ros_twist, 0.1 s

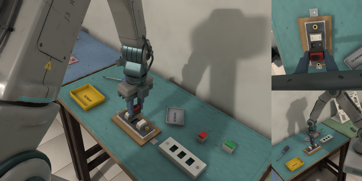R 508 -33 88, 1 0 -100, 88 -47 1, 33. Base. Camera -13 -214 589, 75 26 -61, 34 -94 2

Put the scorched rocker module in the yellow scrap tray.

twist: {linear: {x: 0.066, y: 0.196, z: 0.033}, angular: {x: 0.00, y: 0.00, z: 0.00}}
gripper: {position: 0.023}
cmd_vel: {linear: {x: 0.000, y: 0.000}, angular: {z: 0.00}}
